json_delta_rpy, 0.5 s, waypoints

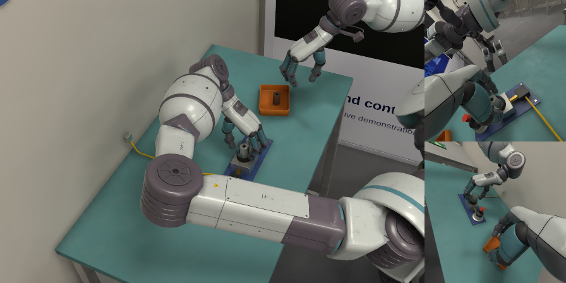R 629 -102 164, 0 0 -100, 50 86 0, 36, tips 21 30 153, 30 86 154, 5 86 154. L 603 179 82, 0 2 -100, 95 32 1, 47, tips 21 -24 153, 30 -91 155, 6 -92 155. Camera -91 822 1133, 54 -42 -73, -65 -75 -5

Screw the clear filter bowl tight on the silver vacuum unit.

{"right": {"position": {"x": -0.8, "y": 0.0, "z": 0.6}, "rotation": {"roll": 0.1, "pitch": 0.0, "yaw": -0.1}, "thumb": {"thumb_x": 0.2, "thumb_y": 0.6, "thumb_z": 0.0}, "index": {"index_x": 0.0, "index_y": -0.8, "index_z": 0.0}, "middle": {"middle_x": 0.1, "middle_y": -0.5, "middle_z": 0.0}}, "left": {"position": {"x": -2.9, "y": -2.3, "z": 1.7}, "rotation": {"roll": -0.8, "pitch": 0.3, "yaw": 60.7}, "thumb": {"thumb_x": -0.5, "thumb_y": -1.0, "thumb_z": 0.0}, "index": {"index_x": 0.0, "index_y": 0.2, "index_z": 0.0}, "middle": {"middle_x": 0.2, "middle_y": 0.4, "middle_z": 0.0}}}
